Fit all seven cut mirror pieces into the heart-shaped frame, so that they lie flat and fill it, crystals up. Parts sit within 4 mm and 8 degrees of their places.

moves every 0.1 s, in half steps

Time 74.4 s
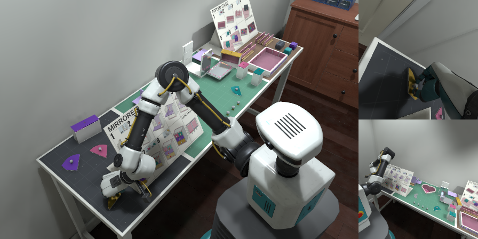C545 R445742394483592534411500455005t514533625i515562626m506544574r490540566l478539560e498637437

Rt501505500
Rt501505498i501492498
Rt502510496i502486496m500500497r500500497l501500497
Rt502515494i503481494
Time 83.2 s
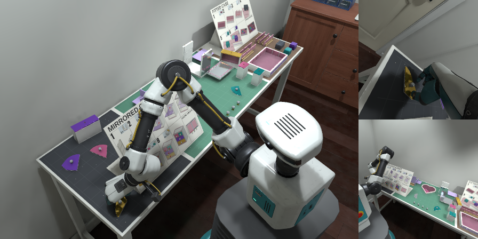C545 R449741389477593530420500440015t515526624i515568625m507543575r490540566l479539559e500634435

R519460490
R519470488
R513484490
R507492495
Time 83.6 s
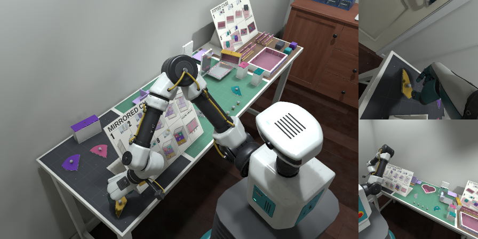C545 R452735387477593530420500440014t515527624i515568625m507543575r490540566l479539559e504630435

hold
hold
R502508499t500502500i500499500
R502518499t501507499i501494499m500500498r500501499l500500499
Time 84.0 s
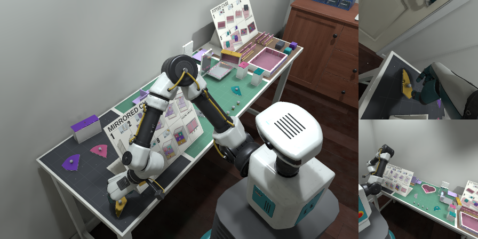C545 R452735387477593530420500440014t515527624i515568625m507543575r490540566l479539559e504630435

R502526499t500502500i500499500m500500499r500501500l500500501
R502524499t501507498i501493498m500500498r500500499l500500499
R502520499499498498500t500501500i499500500m500500501r500500501l500500501
R504512498t500506499i500495499m500500499r500500498l500500498
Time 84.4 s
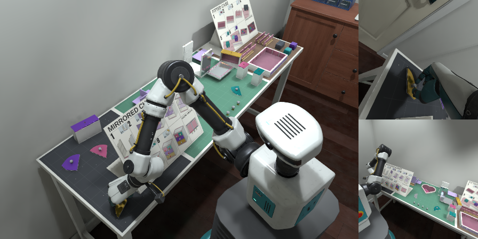C545 R452741387478593530420500440005t516533623i516562624m507543573r490540565l478539559e501631430

R502504499500500500500t501509498i501492498m500500497r500500497l501500497
Rt499496501i499503501m500500501r500500501l501500501
Rt499493502i499506502r500500502l500500502
Rt499492502l500500502
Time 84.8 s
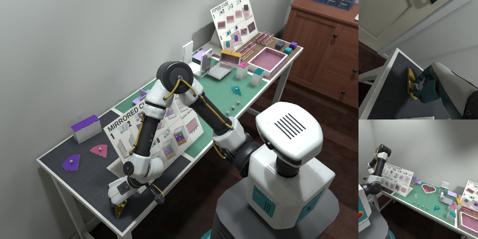C545 R452742387478593530420500440006t515532624i515563625m507543573r490540565l479539559e501631429

Rt500496500i499505501
R504498500i500501500
Rt501507500i501494500
Rt501505500
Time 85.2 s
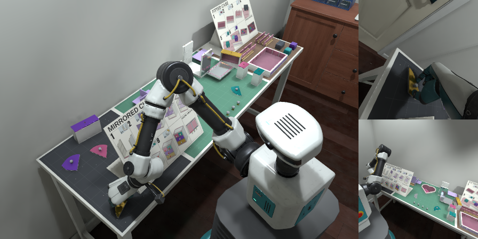C545 R452742387478593530420501440011t514529624i515566626m507543574r490540566l479539559e501631429

Ri501494500
Rt501505500i500498499
R502498499
hold
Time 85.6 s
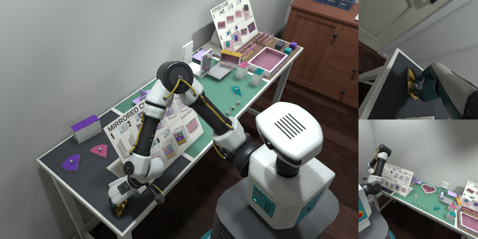C545 R452742387478593530420501440004t514535625i515563626m507543574r490540566l479539559e501631429

Rt501503499i501494499
Rt501508497i502487497m500500498r500500498l500500498
Rt502514494i503482494m500500497r500500497
Rt502515494i503482493m500500497l501500497
Rm500500497r500500497
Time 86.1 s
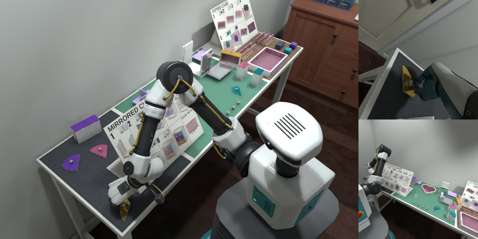C545 R452742387478593530420501440000t515542622i517552623m507543572r490540563l479539557e501631429

Rt501507498i501493498m500500497r500500497l501501498
Rt500497503i499504503m499500503r500500503l500500503
Ri499503503
Rt500500502i500500502r500500504
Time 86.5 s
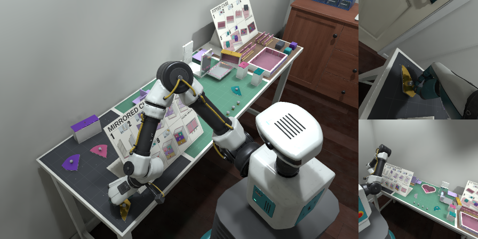C545 R452742387478593530420500440000t515540624i516555626m506543573r490540565l479539559e501631429

Rt500503501i500495500
Rt501506499i501493498
Rt501513496i502486495m501500497r500500497l500500498
R502498499l501500497
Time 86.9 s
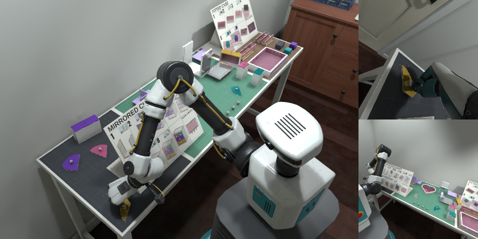C545 R452742387478593530420500440000t514541625i517550625m506543572r490540564l479539558e501631429

Rt500502499i500499500m500500497r500500497
Rt501502499i500501500l500501499
Rt501502499i500502500m500500501r500500501l500500501
Rt501505498i501497499
Rt501503499i501500500
Rm500500501r500500501l500500501
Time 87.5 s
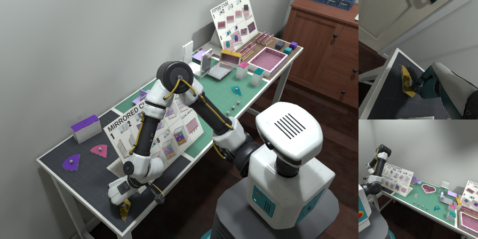C545 R452742387478593530420501440000t514540625i518551625m506543573r490540565l479539558e501631429

Ri500501500m500500502r500500501l500500501
hold
Rr500500501
Rt501503499
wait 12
Rt501501499i500503500
Rt501495500i499509502l500500501
Rt500488500i498515502r500500501
Rt500486499i498518501m500500501
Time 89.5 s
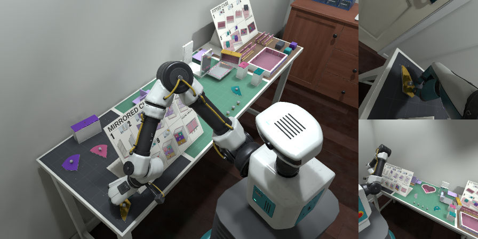C545 R452742387478593530420501440000t514535624i517555627m506543574r490540566l479539559e501631429

Rt500488499i498516500
Rt501494500i499510499
Rt501499500i500502498
Ri500499499
Rt500502500
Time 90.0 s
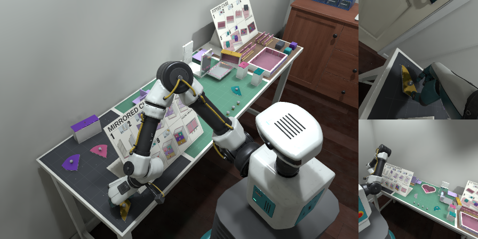C545 R452742387478593530420501440017t515524624i515569626m506543575r490540566l479539560e501631429

hold
hold
R504490498500498500500t500501501
R504484500497496499500t500501501
R508476499494494496500t500501500
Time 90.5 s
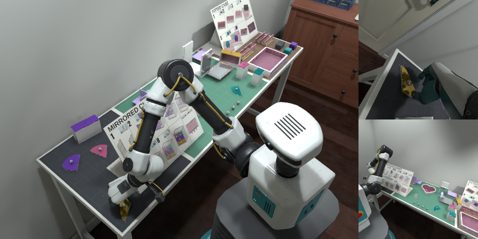C545 R452741387478593529421501439015t515526625i515568626m507543575r490540566l479539560e501632433

R513474495491492493500
R517472489488488492500
R518476486487486490500
R514482487489486489500
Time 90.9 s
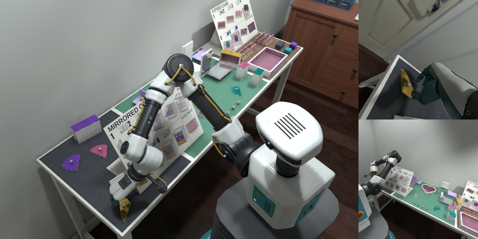C545 R455736385482596519426500432014t515527624i515568626m507543575r490540566l479539560e503642452

R509488492492486491500
R507494495493488494500
R503496497497492497500
hold
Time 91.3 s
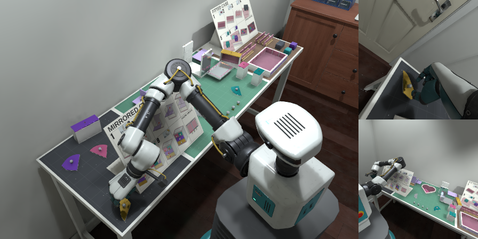C545 R456735384485598514431500427014t515527624i515568626m507543575r490540566l479539560e502655464

hold
hold
hold
R504508498498500501500
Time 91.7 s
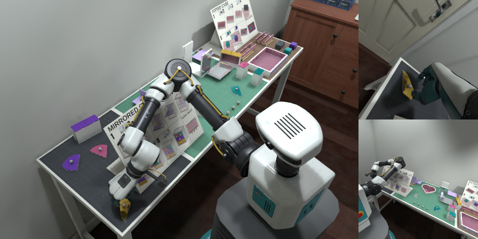C545 R456735384485598515431500427014t515527624i515568626m507543575r490540566l479539560e502655464

R506518498497500499500t500504499i500495499m500500499r500500499l500500499
R504524498t500502500i499498500r499500500l501500500
R501524497500500500500t500505499i500495499r500500499
R501520497t500498500i500502500r500500501
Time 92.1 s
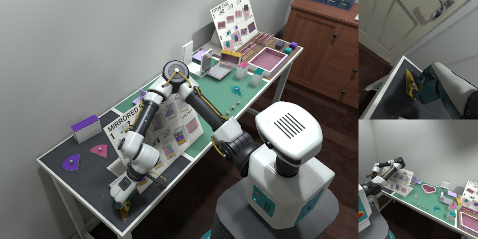C545 R456740384485598514431500427010t515530624i515566625m507543574r490540566l479539559e501657463

R503512497t501504499i501495499r500500499l500500499
Rt500497501i500502501m500500501r500500501l499500500
Rt500503499i500497499m499500500r500500499l500500499
R504498498t501508498i501492498m500500497r500500497l500500498
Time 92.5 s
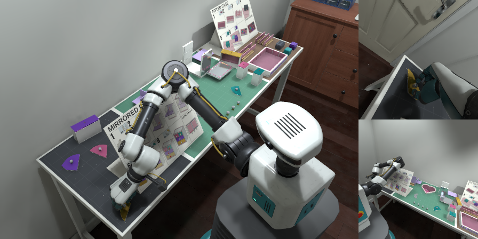C545 R456742384485598514431500427008t515531623i516563625m506543574r490540566l479539559e500655461

Rt500499500i499502500m500500501r500500501l501500501
Rm500500501r500500501l500500501
Rt500494502i499506502
Rt500497501i500499501
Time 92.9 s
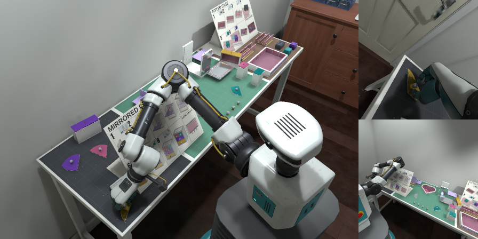C545 R456742384485598514431500427010t515530624i515564625m506543574r490540566l479539559e500655461

R501500497
Ri501494500
Rt500502500i500497499
Rt501508498i501491497m500500499r500500499l501500499
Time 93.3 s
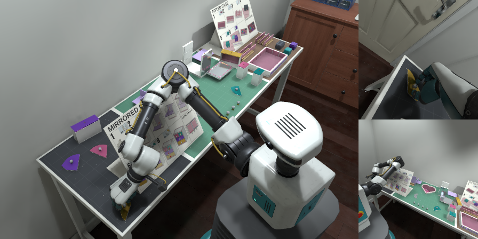C545 R456742384485598514431500427010t515529624i515563626m506543574r490540566l478539559e500654461

Rt501514496i502486495m500500497r500500497l501500497
Rt502516495i503484494
R504498498t501508498i501491497m500500497r500500497
R502488499500508500500i500499500m500500497r500500497l500500498
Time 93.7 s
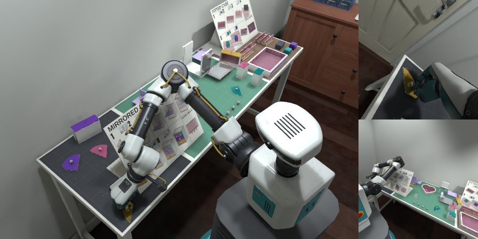C545 R456742384485598514431500427000t516539621i517551622m506543571r490540563l479539557e500655461

R499476498500516500500t500503500i500498500m500500497r500500497l500500498
R490466498501522502500t499497503i499505503m500500504r500500504l500500503
R492474497501516502500t499498503i499504503
R497486497500508500500t500500502i500502502l500500504
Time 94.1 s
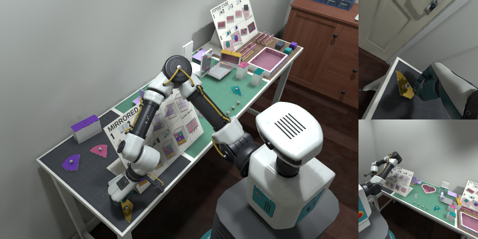C545 R454737384487598516423500436000t515537624i516556625m506543574r490540565l479539559e501644453

Rt500504500i500497500
Rt500506500i500495500
Rt500503500i500497500
Rt501506498i501495498m500500499r500500499l500500499
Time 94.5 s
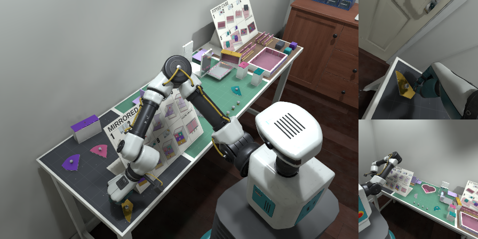C545 R454737384487598516423500437000t515540625i516553626m506543574r490540566l479539560e501644453

R507492497500496500500t501503498i501497498
R511488495500492500500t500496499i499507500m499500500r499500500l501500500
R517486493501488502500t500489500i499510500m500500501r500500501l500500501
R522488491501486502500t500488500i498516501
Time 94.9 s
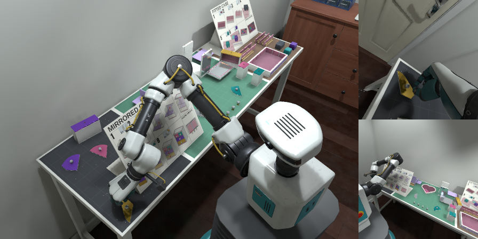C545 R456736383486598515427500432002t515534624i516557625m506544574r490540566l479539559e502646456

R522490491501486502500i499512500
R517494495500490500500i499507500
R510496498500494500500
hold
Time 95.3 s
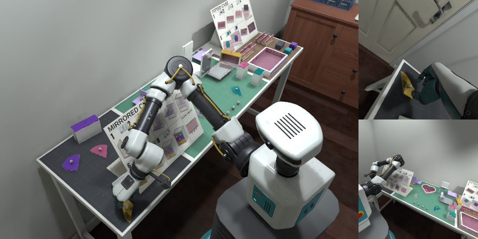C545 R459735382484598514431500427013t515527624i515566626m506544574r490540566l478539560e503650460

hold
hold
R503508497t500503500i500497500
R503518497t501507498i501493498m500500498r500501498l501500499
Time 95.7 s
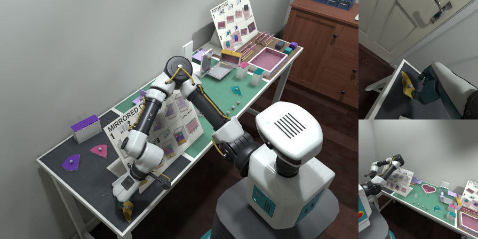C545 R459736382485598514431500427011t515528624i515565626m506544574r490540566l478539560e502650460

R503524497502500499500t500503499i500497499m500500499r499500500l501500500
R501524497t500499500i500501500m500500501
R501520497500500500500m500500501r500500501
R504512498
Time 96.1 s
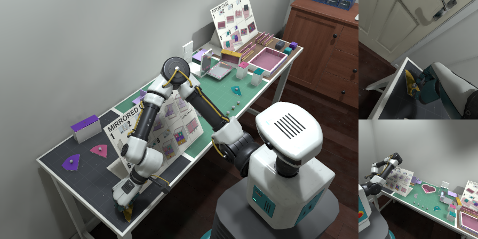C545 R459741382485598515431501427009t515530624i515564625m506544574r490540566l479539560e500647455

R504504498
hold
hold
Rt500504500i500496500
hold
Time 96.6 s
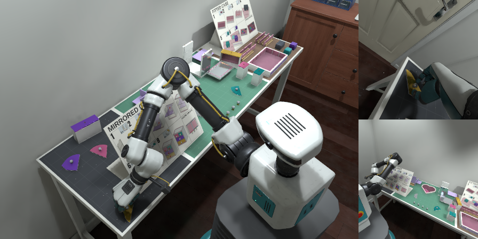C545 R459742382485598515431500427010t515529624i515564625m506544574r490540566l479539560e500647454

Ri500498500
Rt500504501i500501500
hold
Rt500504500
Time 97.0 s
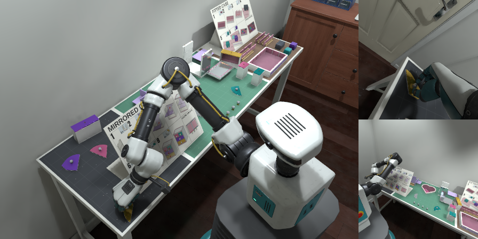C545 R459742382485598515431500427005t515534625i515564626m506544574r490540566l479539560e500647454

Rt500506500
Rt501507500
Rt501505499i500495499
Rt502509496i502489497m500500498r500500498l500500498
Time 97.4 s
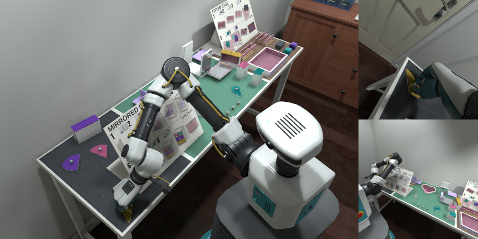C545 R459742382485598515431500427002t514537625i515564626m506544574r490540566l479539560e500647454

Rt502513494i502484495m500500497r500500497l500500497
Rt502515494m500500497l501500497
Rm500500497r500500497l501500497
Rm500500497r500500497
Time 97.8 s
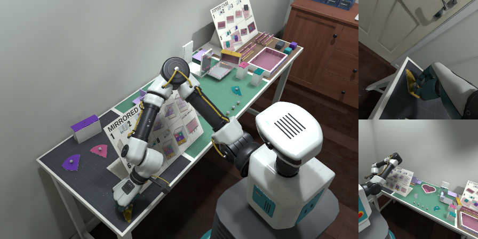C545 R459742382485598514431500427000t515538624i515561625m507544570r490540562l479539556e500647454

Rm500500497l500500498
Rm500500497r500500497l500500498
hold
Ri502486495m500500497r500501497l500501498
R501496497500504500500
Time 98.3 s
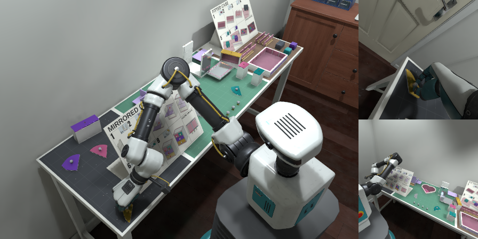C545 R459742382485598514431500428000t515538624i515561625m507544566r491541558l479540553e500647454

R501490497500510500500m500500497r499501498l500501498
R497480499500520500500
R491472499500528500500
R480464504500534500500m500501498r500501499l500501499
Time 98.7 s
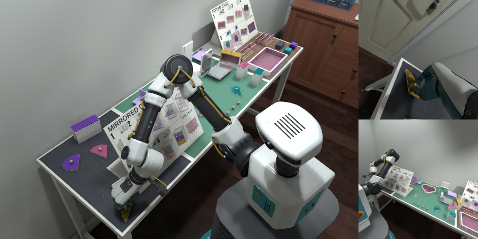C545 R458739382487598516423500436000t515538624i515561625m507544564r490541557l479540552e502639447

R471460508500538500500
R464458513500542500500
R458458518501542502500r500502499l500501500
R452456520501542502500
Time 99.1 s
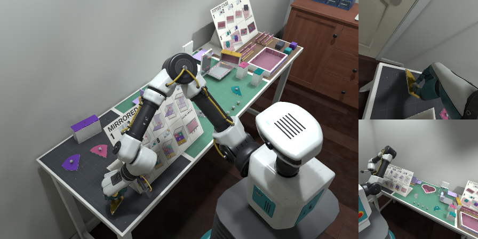C545 R449730386493598519407500464000t515538624i515561625m507545562r490543556l478542551e504632440

R449458524500540500500
R449460528500540500500
R449462533500540500500
R447462538501542502500
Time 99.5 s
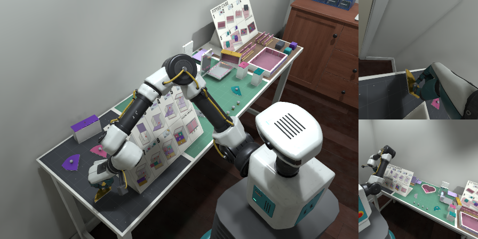C545 R438723392499598520400500492000t515538624i515561625m507545562r490543556l478542551e504632438

R446464542503542501500
R447466544502540499500
R450470547500540500500
R451472553501542502500
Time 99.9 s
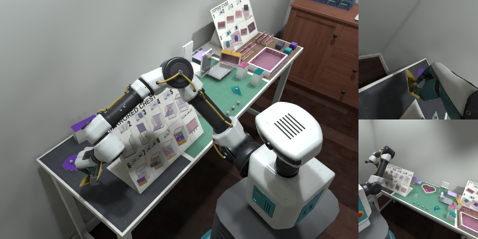C545 R428717400504598520402501518000t515538624i515561625m507545562r490543556l478542551e501633437

R455476558501542502500
R458478559501540502500
R460482565500540500500
R464484569500542500500
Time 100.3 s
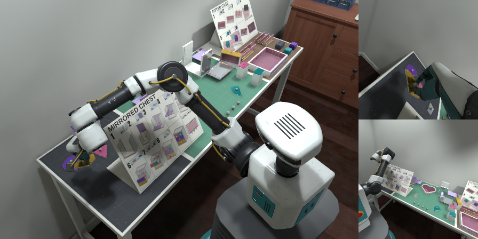C545 R418714414511598517413501549000t515538624i515561625m507545562r490543556l478542551e498637437

R469488572503542501500
R475492576503540501500
R481496578501540502500
R487498573500538500500
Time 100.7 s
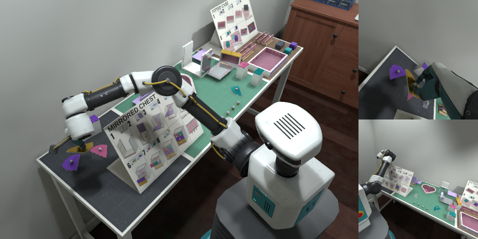C545 R413713430515598514431500572000t515538624i515561625m507545562r490543556l478542551e494643438

R493500561502530499500
R497500540503520501500
R501498519
hold
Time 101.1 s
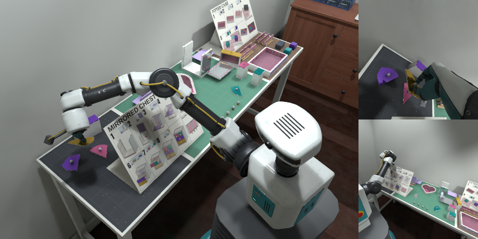C545 R412714437516598512440500580000t515538624i515561625m507545562r490543556l478542551e492646440

hold
Rt500514494
hold
B501500494
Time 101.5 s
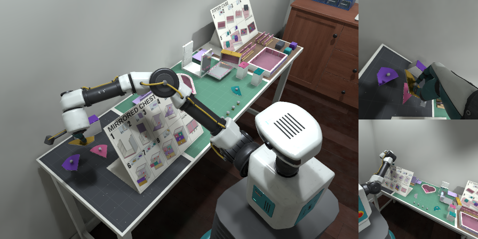C545 R412714437516598513440500580000t514538624i516561625m507545562r490543556l478542551e492646440

B503500484
B505499472
Rt503514495 B506499462
B508499452
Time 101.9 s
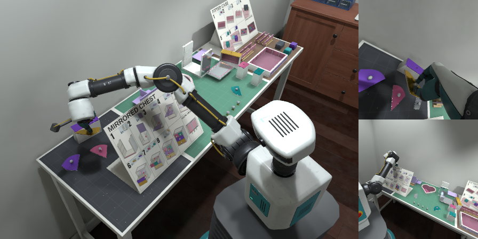C545 R416714453518598511448500585000t514538624i516561625m507545562r490543556l478542551e495646446

B510498443
B511498436
B511498430
B512497425
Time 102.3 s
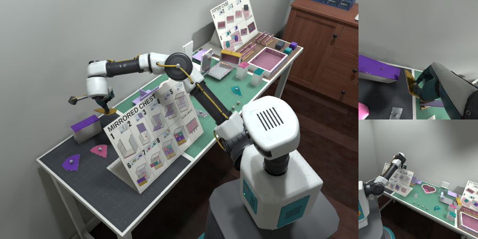C545 R429714486519598507466500594000t514538624i516561625m507545562r490543556l478542551e505646463

B513497424
B513497423
B513497424
R504496498500500500500 B512498427
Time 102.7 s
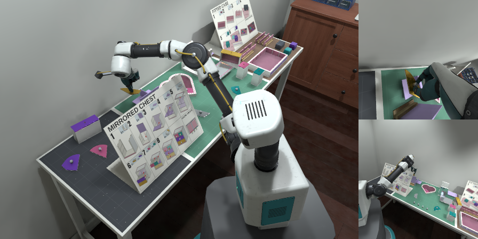C545 R452714520521598502489500599000t514538624i516561625m507545562r490543556l478542551e520646480

B511498432
B510498438
R503494497 B509498445
B508499454
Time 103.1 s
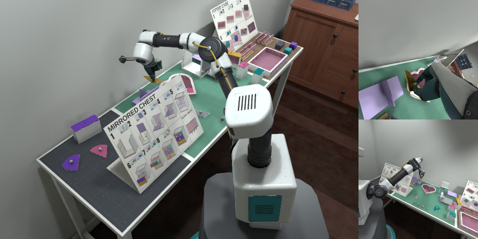C545 R475714542521598498507500600000t514538624i516561625m507545562r490543556l478542551e536646490

B506499465
B504499476
B502500487
Rt502513496i502486495
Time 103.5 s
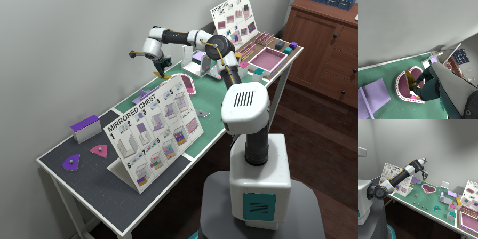C545 R484714548521598497513500599000t514538624i516561625m507545562r490543556l478542551e543646493

hold
hold
Rt503514495
hold
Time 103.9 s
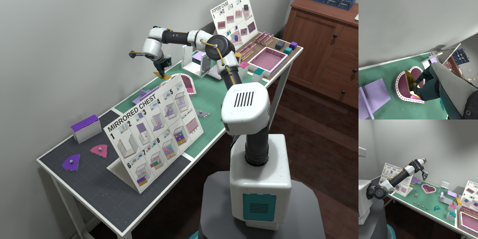C545 R484713548521598497513500599000t514538624i516561625m507545562r490543556l478542551e543646493

hold
hold
R506498498500506500500
R510500502500514500500
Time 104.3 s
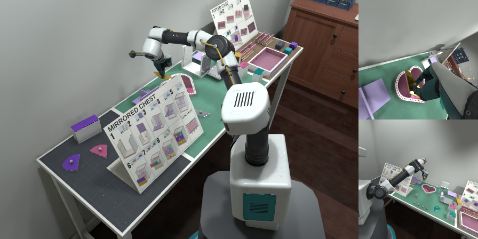C545 R484714548521598497516500599000t515538624i516561625m507545562r490543556l478542551e543646493

R517506508500524500500
R525512513500530500500
R534516518500534500500
R538518523500536500500
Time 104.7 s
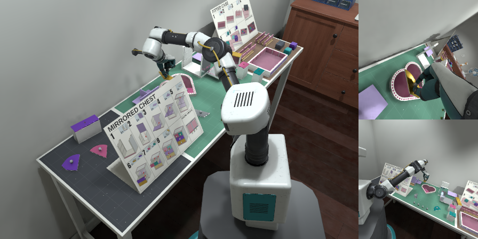C545 R489717551519598492537500593000t515538624i516561625m507545562r490543556l478542551e541649495

R544520527500538500500
R548522527502540499500
R556522530502538499500
R562526534500538500500
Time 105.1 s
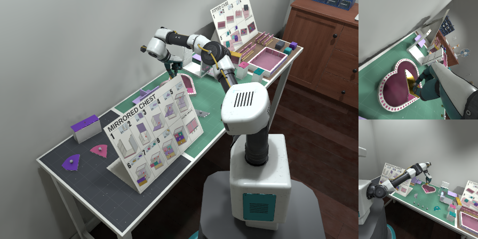C545 R499722558517598488560500580000t515538624i516561625m507545562r490543556l478542551e540655498

R573530539500538500500
R578536541500538500500
R572536537502534499500
R557532528502528499500
